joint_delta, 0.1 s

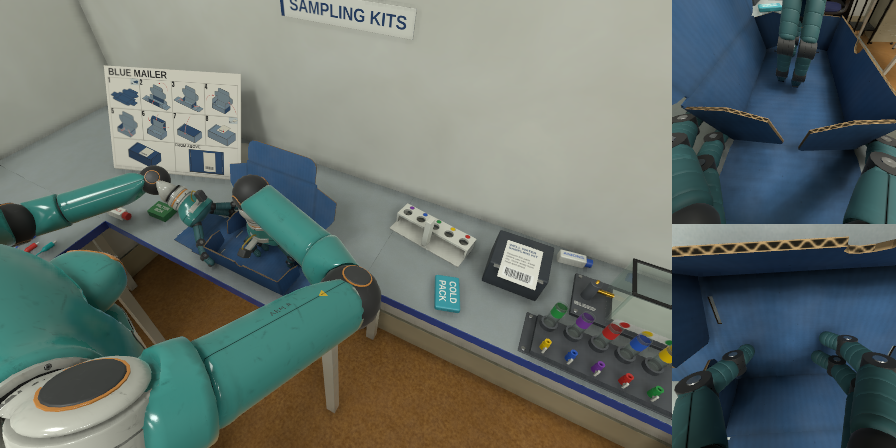R joints 73 34 -65 95 61 -87 -19, 477 -47 20, 15 2 -99, -2 100 2, 67, tips 0 -42 145, 12 46 146, -12 39 146. L joints 37 42 -30 89 98 -59 21, 476 84 19, 9 -84 -53, -100 -8 -6, 126, tips 0 88 136, 12 -88 138, -12 -68 148. Torso joints 471. Base. Camera 63 -462 724, 59 35 -72, 50 -87 -1

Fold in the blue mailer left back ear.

R495498495496493505502473t500515498i500484499m500489499 L509495498491507489496499t500493504i500505502m500515502 B500500500
